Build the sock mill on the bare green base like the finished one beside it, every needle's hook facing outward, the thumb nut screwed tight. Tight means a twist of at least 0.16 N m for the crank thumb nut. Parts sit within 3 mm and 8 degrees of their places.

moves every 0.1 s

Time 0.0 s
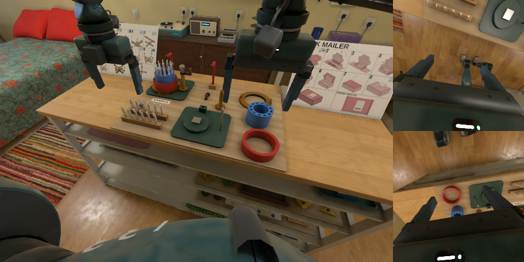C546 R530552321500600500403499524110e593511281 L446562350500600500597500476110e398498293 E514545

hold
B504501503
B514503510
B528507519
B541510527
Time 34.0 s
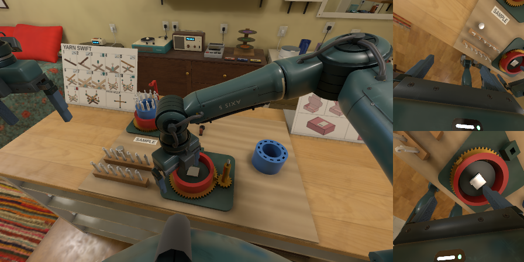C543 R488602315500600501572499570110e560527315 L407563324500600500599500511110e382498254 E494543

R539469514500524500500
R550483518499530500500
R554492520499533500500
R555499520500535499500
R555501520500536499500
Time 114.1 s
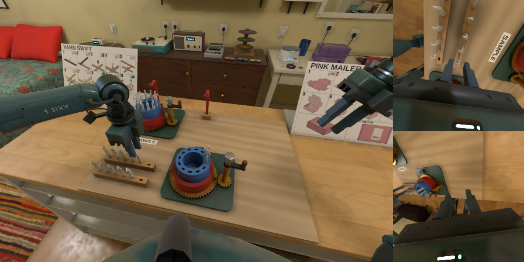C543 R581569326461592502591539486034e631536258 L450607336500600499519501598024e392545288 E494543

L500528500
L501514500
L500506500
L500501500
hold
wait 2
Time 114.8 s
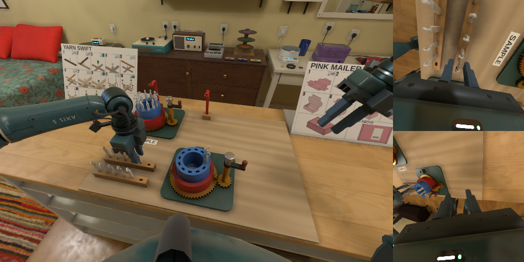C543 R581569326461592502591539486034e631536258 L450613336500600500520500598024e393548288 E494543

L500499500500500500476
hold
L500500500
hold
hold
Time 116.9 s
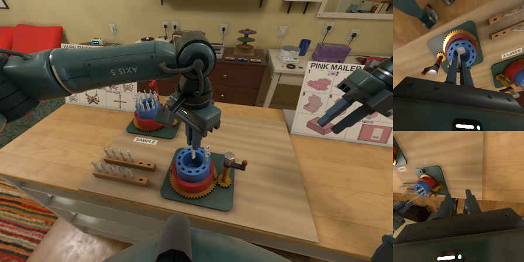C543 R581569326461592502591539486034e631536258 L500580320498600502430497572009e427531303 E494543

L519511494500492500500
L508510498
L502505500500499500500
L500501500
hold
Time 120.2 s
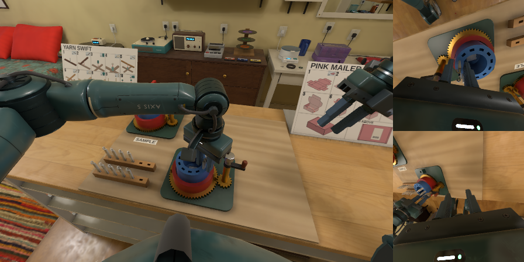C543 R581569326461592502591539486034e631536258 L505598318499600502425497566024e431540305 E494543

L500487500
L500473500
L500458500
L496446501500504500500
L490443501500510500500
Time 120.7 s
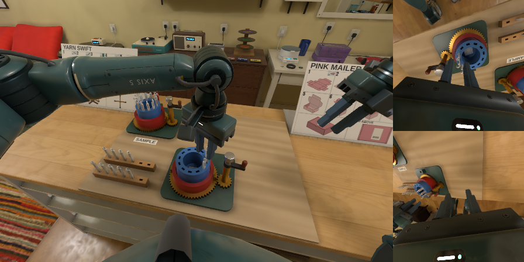C543 R581569326461592502591539486034e631536258 L504581318499600503426497568024e431531304 E494543

L477451502499515500500
L460465503499517500500
L447481504499519500500
L442496504500521500500
L441507503499522500500
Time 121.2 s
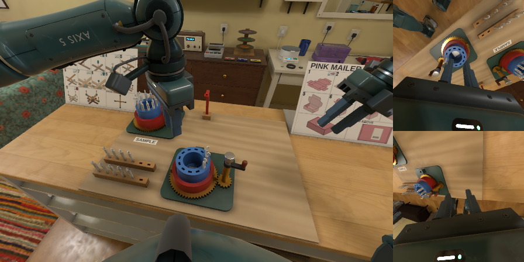C543 R581569326461592502591539486034e631536258 L483565319500600502452498587024e412526298 E494543

L442512503499523500500
L444517504499523500500
L447525503499523500500e459517473
L454535503499522500500
L463545502500522500500
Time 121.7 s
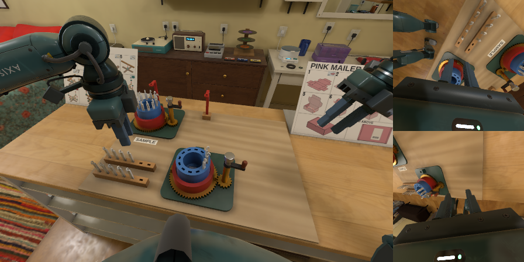C543 R581569326461592502591539486034e631536258 L455577321501600501491499600024e389536285 E494543

L474552501500520501500
L485557501500518501500
L494555500500514500500
L499552500500509500500
L500541500
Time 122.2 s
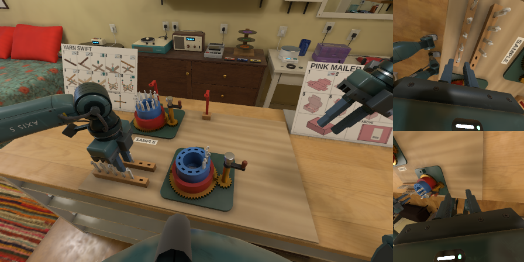C543 R581569326461592502591539486034e631536258 L447605321500600500519500598024e384549279 E494543

L500528500500501500500
L500514500
L501505500
hold
L500500500
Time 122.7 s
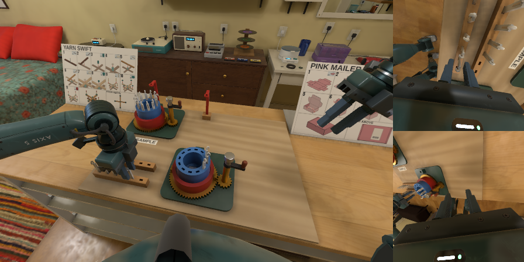C543 R581569326461592502591539486034e631536258 L447613321500600500520500598024e384553279 E494543

hold
hold
L500500500500500500476
hold
hold
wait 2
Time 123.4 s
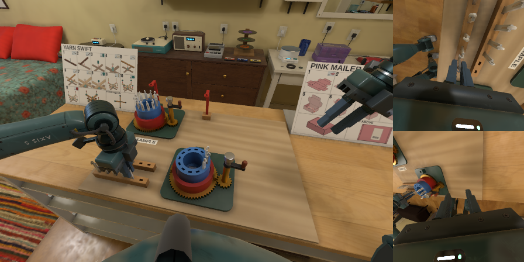C543 R581569326461592502591539486034e631536258 L447613321500600500520500598010e384553279 E494543

hold
L500495500
L500486500
L500472500500493500500e498484501
L500456500500481500500
L503448501500470500500
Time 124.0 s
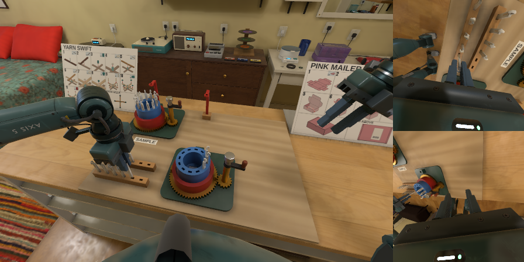C543 R581569326461592502591539486034e631536258 L447601321500600500508499600009e384547280 E494543

L507449502500463501500
L513456503500460501500
L520462504500459500500
L525470506500458500500
L530477507500458501500
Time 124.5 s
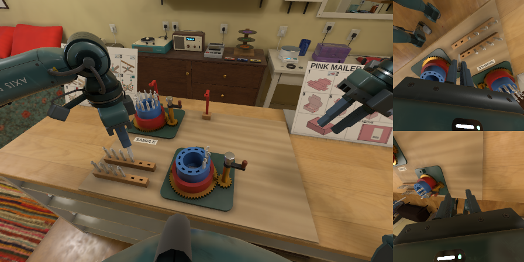C543 R581569326461592502591539486034e631536258 L455579323500600501441499580009e390537286 E494543

L534484508501458501500
L536489508501458501500
L537494508500458501500
L537497508500458500500e533489517
L538500508501458500500
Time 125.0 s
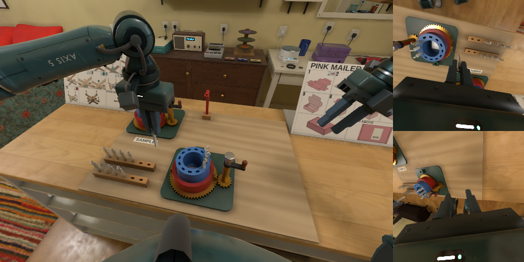C543 R581569326461592502591539486034e631536258 L474574327498600500401498517009e407532297 E494543

L539500508501458501500
L541502509500458501500
L544504510500458500500
L543509509500461500500
L540517508500464501500
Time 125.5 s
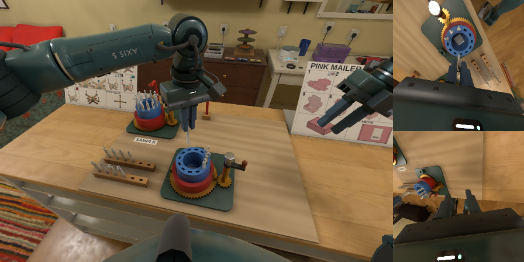C543 R581569326461592502591539486034e631536258 L496576332498600498416497445009e428530304 E494543

L530521506501473500500
L515520503501485500500
L504513501500494499500
L500506501
L500502501500500500500
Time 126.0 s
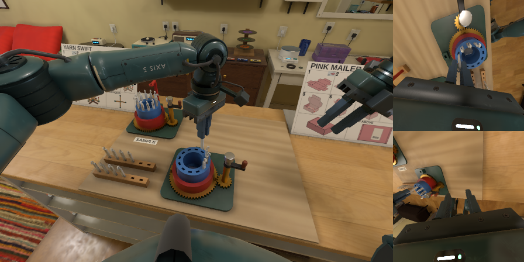C543 R581569326461592502591539486034e631536258 L504584334498600498434497425009e436533305 E494543

L500500500
hold
hold
hold
hold
L500505499501500500500
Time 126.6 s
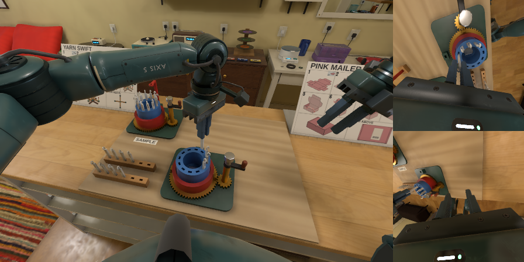C543 R581569326461592502591539486034e631536258 L504584334498600498434497425009e436533305 E494543

L501509498
L501510499501500500500
L500509500
L500511500
L500514500
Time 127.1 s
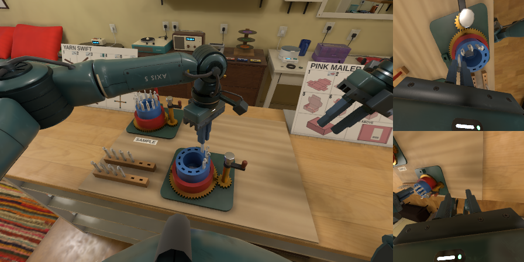C543 R581569326461592502591539486034e631536258 L504589333498600500434498425009e435535305 E494543

L500519500
L499524500
L499526500
L500524500
L500515500
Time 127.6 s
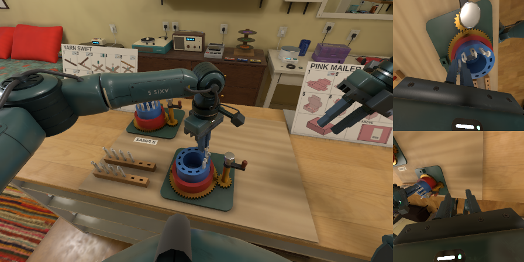C543 R581569326461592502591539486034e631536258 L504597334498600500434498425009e435540306 E494543

L500505500
hold
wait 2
L499503500500500500515
hold
L500502500
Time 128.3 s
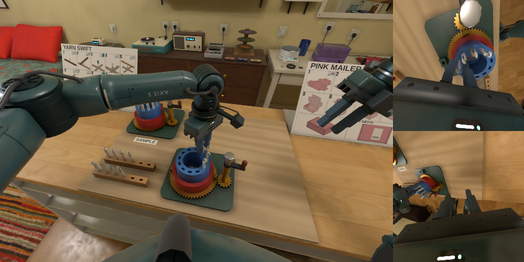C543 R581569326461592502591539486034e631536258 L504598333498600500434498425024e435540305 E494543

hold
hold
hold
L500495500
L500487500
L500473500500501500500
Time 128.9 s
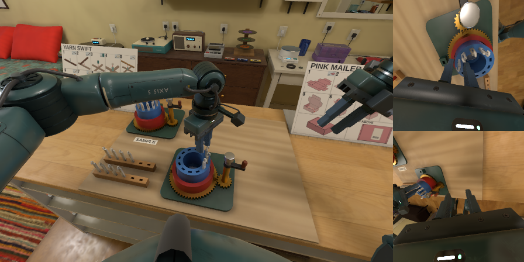C543 R581569326461592502591539486034e631536258 L504595333498600500434498425024e435539305 E494543

L500457500500504500500
L500445501500511500500
L500441500500519500500
L499440500500525499500
L496440500500529499500e502468493
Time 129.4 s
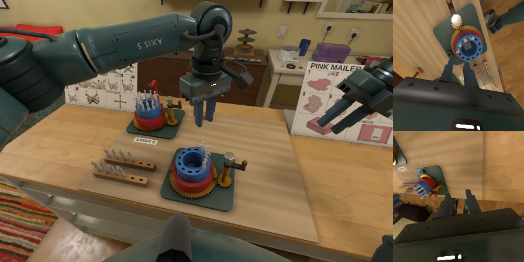C543 R581569326461592502591539486034e631536258 L504571333498600500420499440024e436525304 E494543

L487444501500532500500e497460489
L474451502500535500500e485461486
L460465503500537500500e470471485
L448483504499538499500e458488487
L442500505499539499500e452497486
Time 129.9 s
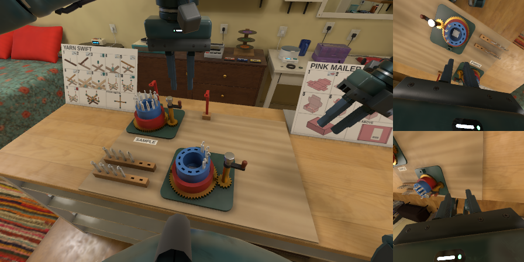C543 R581569326461592502591539486034e631536258 L488546334499600501400499504024e425510297 E494543

L440511505500540500500e450506486
L442516504500540500500e453514487
L444519504500540500500
L446524504500540500500
L450531503499540500500
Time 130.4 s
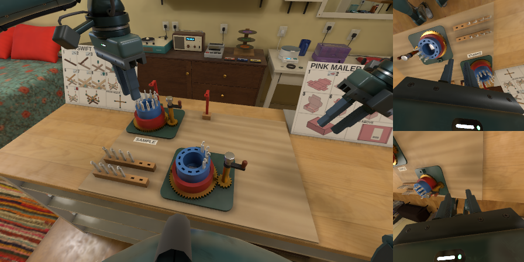C543 R581569326461592502591539486034e631536258 L458555337500600501428499569024e401517290 E494543

L459541503499539500500
L469549502500538500500
L480555501500536500500
L489558500500533500500
L496559500500530500500
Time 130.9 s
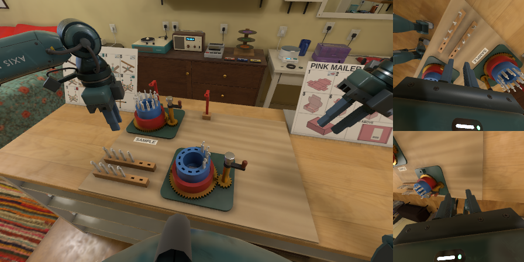C543 R581569326461592502591539486034e631536258 L443581338500600500486500599024e389533285 E494543

L499560500500528500500
L500557500500522500500
L500552500500514500500
L501541500500507500500
L501528500
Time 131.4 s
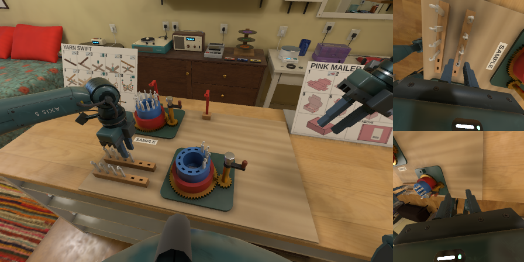C543 R581569326461592502591539486034e631536258 L443609338500600500520500598024e389546285 E494543

L500514500
L500505500
hold
hold
hold
hold
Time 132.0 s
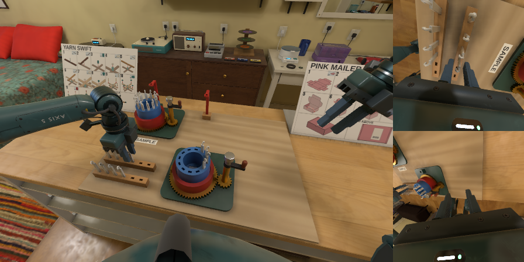C543 R581569326461592502591539486034e631536258 L443613338500600500520500598024e390547285 E494543

L500499500500500500476
hold
L500500500
hold
hold
hold
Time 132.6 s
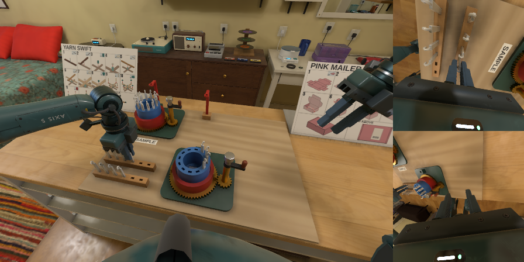C543 R581569326461592502591539486034e631536258 L443613338500600500520500598009e390547285 E494543

L500496500
L500488500
L500474500
L500460500500499500500
L507454497500497500500
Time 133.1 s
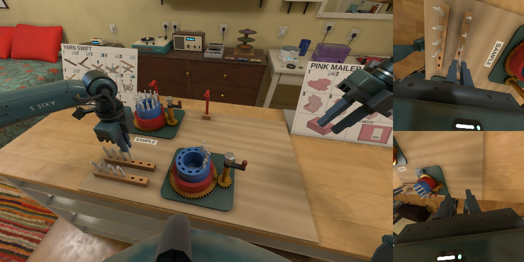C543 R581569326461592502591539486034e631536258 L443600338500600500519500598009e389543285 E494543

L521459491500494500500
L535469486500491500500
L543477484501489500500
L547482482501487500500e522487516
L551485480501485500500
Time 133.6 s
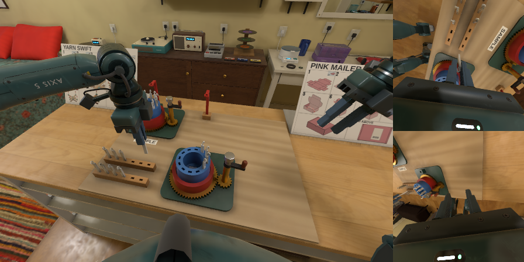C543 R581569326461592502591539486034e631536258 L463586330500600501500499600009e396536291 E494543

L552487479500485500500
L552488480500485500500
L551490480501486500500
L548492481501487500500
L543495483500489500500
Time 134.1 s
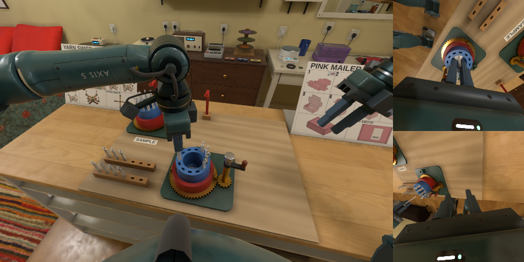C543 R581569326461592502591539486034e631536258 L490580319499600503475497597009e415530300 E494543

L537500485500491500500
L528505489500494500500
L516510494
L507509498
L501505499
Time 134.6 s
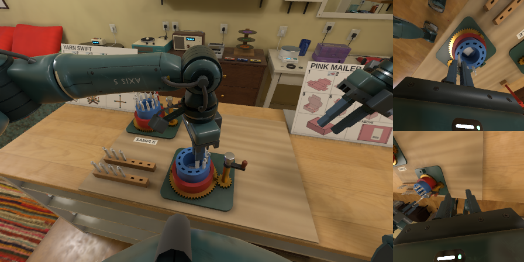C543 R581569326461592502591539486034e631536258 L500583315499600502468498595009e426531303 E494543

hold
hold
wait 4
L500505500501500499500
L501509500
L500510500
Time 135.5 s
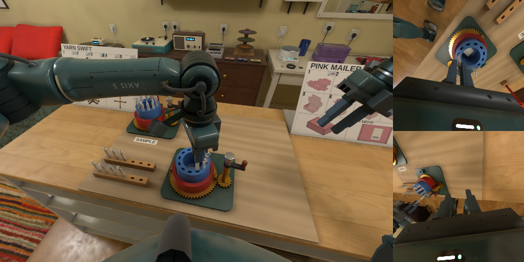C543 R581569326461592502591539486034e631536258 L500586315500600503469497595009e425532303 E494543

L500509500500499500500
L500512500
L500515500
L500519500
L500522500
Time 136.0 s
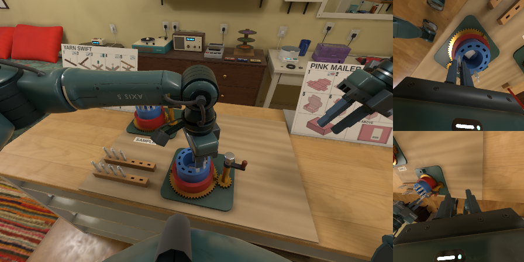C543 R581569326461592502591539486034e631536258 L500592315500600503468497595009e426535304 E494543

L500523500
L500521500
L500512500
L500504500
L500503500
hold
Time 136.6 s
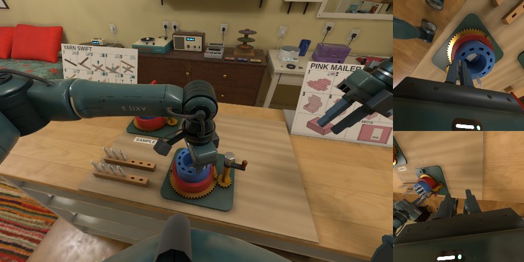C543 R581569326461592502591539486034e631536258 L500597315500600504468497595009e426538304 E494543

hold
L500503500499500500515
hold
hold
hold
hold
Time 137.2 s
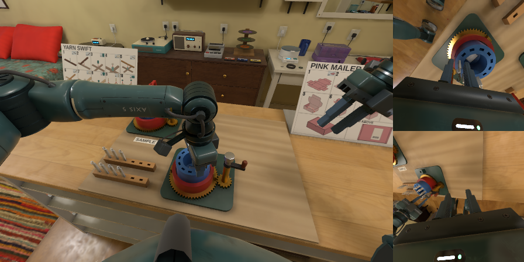C543 R581569326461592502591539486034e631536258 L500598315500600503468497595024e426539304 E494543

hold
L500495500
L500486500
L500472500
L500456501
L495445501500502500500
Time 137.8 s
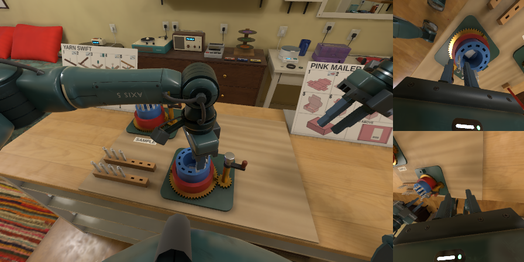C543 R581569326461592502591539486034e631536258 L500587315500600503468497595024e426533303 E494543

L488442502500505500500
L475451504500508500500
L459466506500509500500
L446482507499510500500e454495482
L441497508499511500500
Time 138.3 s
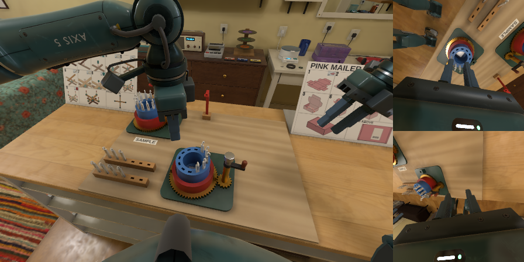C543 R581569326461592502591539486034e631536258 L484565317501600503481498598024e412524297 E494543

L440507508499511501500
L440512508499511501500
L442516508499511500500
L444523507499512500500
L451533506499511500500
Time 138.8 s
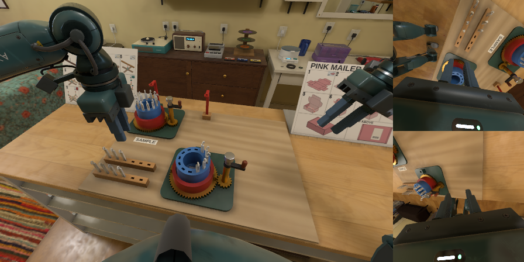C543 R581569326461592502591539486034e631536258 L453572321501600501502499600024e388532284 E494543

L461543505500510501500
L473552504500510501500
L484558502500509500500e492522490
L493557501500507500500e497521495
L498553500500504500500e501520499
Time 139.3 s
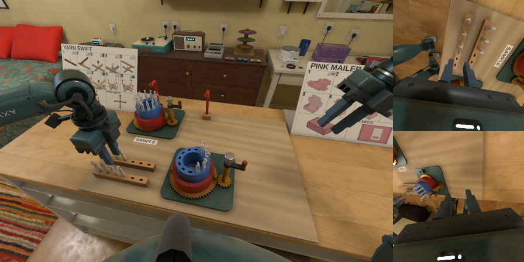C543 R581570326461592502591539486034e631536258 L439599323500600500518500598024e380545276 E494543

L500542500500502500500e501515500
L500529500
L500515500
hold
hold
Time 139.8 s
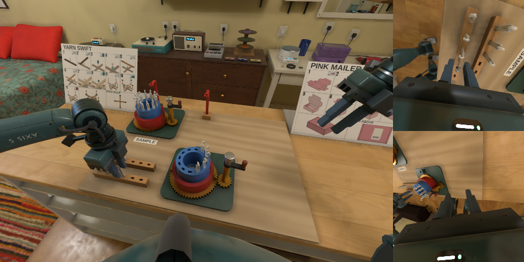C543 R581569326461592502591539486034e631536258 L439613323500600500520500598024e381549276 E494543

hold
hold
hold
L500500500500500500476
hold
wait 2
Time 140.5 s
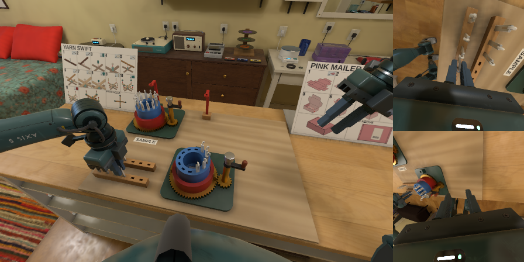C543 R581569326461592502591539486034e631536258 L439613323500600500520500598010e381549276 E494543

hold
hold
L500495500
L500487500
L500474500500493500500
L500460500500482500500
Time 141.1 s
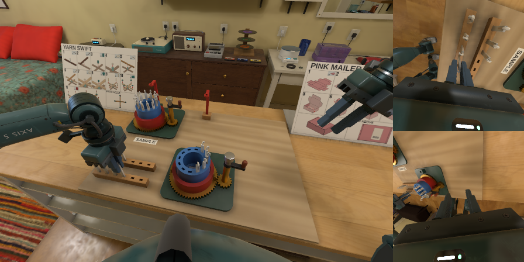C543 R581569326461592502591539486034e631536258 L439607323500600500517500599009e381547276 E494543

L502454500500471500500
L504456501500464501500
L508461503500461501500
L512465504500459501500
L518471504500459500500e513485514
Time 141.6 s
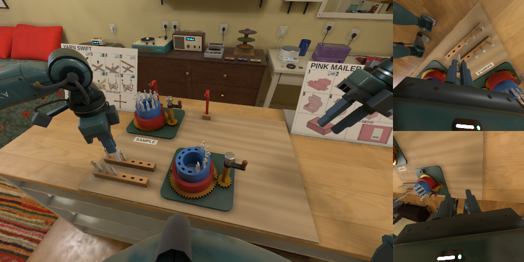C543 R581569326461592502591539486034e631536258 L443585324500600501455499589009e383539279 E494543

L522476505500459500500e516485516
L525481506500459501500e518485517
L527487506500459501500
L528492507501460501500
L529495507501460501500
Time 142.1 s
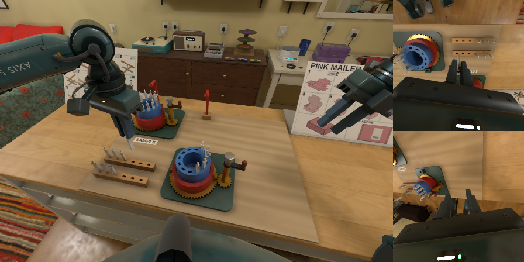C543 R581569326461592502591539486034e631536258 L456576327498600500407498536009e393532288 E494543

L530498507500459500500
L530500507500459500500
L531501507500459500500
L532501507500459501500
L532502507500459501500
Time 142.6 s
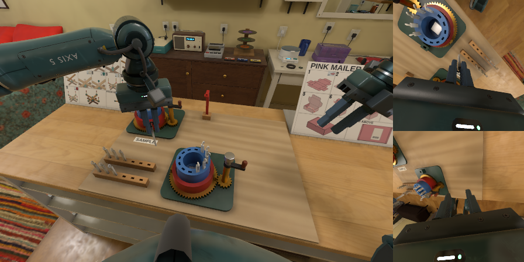C543 R581569326461592502591539486034e631536258 L472576330498600499407498463009e407530296 E494543

L533502507500459501500
L535503507500460500500
L537504508500460500500
L537507509500461500500
L536511508500465501500
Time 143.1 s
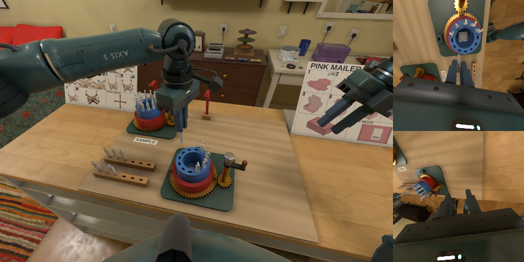C543 R581569326461592502591539486034e631536258 L491578335499600497456497410009e424529303 E494543

L528514506500474500500
L516514504501486500500
L506511502500494500500
L502505500500498500500
hold
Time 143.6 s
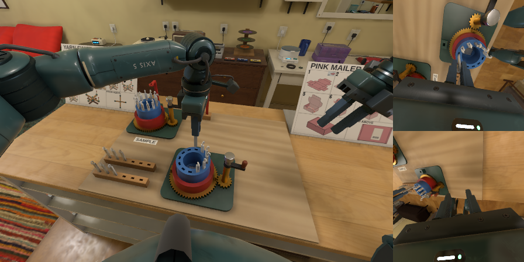C543 R581569326461592502591539486034e631536258 L499584336499600497480497402009e432531304 E494543

hold
hold
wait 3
L500505500
L500509499501500499500
L500510499
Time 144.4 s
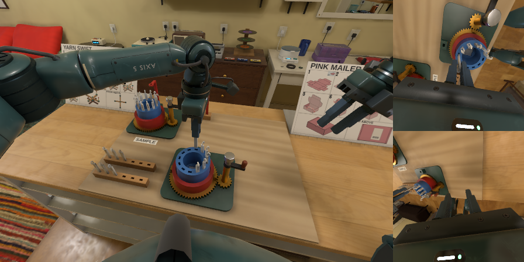C543 R581569326461592502591539486034e631536258 L499585336500600498480498402009e431532304 E494543

L500509500
L501511500
L500515500
L500519500
L500523500
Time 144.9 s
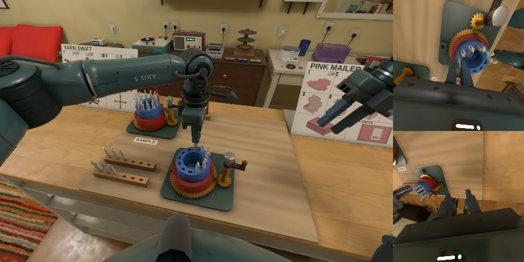C543 R581569326461592502591539486034e631536258 L499591336500600498480498402009e431535305 E494543

L500524500
L500521500
hold
L500504500
L500503500
hold
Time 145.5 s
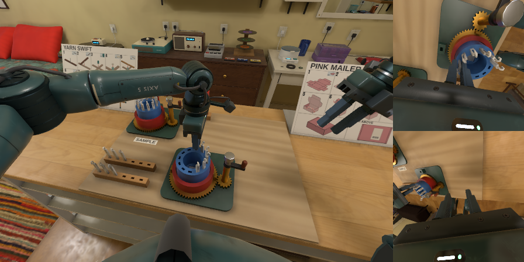C543 R581569326461592502591539486034e631536258 L499597336500600498480498402009e431538305 E494543

hold
L500503500500500500515
hold
hold
hold
hold
